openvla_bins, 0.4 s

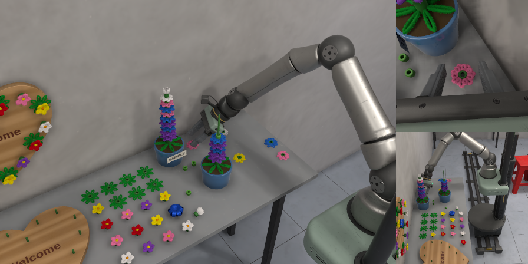R -19 21 1506, -70 61 37, -18 -65 74, 51. Camera 1050, 1 -75 -66

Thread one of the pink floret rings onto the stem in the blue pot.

128 135 134 128 128 128 118
